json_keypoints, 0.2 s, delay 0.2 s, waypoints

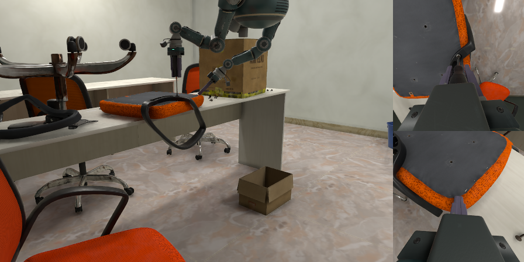R 304 131 832, 46 53 -71, 76 -65 0, 0. L 241 352 954, 0 0 -100, -98 -19 0, 30. Camera -1031 1351 1075, 72 -64 -25, -67 -74 -1
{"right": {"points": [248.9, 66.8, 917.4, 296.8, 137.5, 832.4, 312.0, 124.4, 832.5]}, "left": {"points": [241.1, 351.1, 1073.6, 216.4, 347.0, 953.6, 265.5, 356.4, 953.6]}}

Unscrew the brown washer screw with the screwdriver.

{"right": {"points": [249.9, 67.7, 907.9, 296.7, 137.5, 821.6, 311.8, 124.4, 821.6]}, "left": {"points": [240.8, 356.7, 1072.3, 230.9, 355.5, 952.3, 250.9, 359.1, 952.3]}}
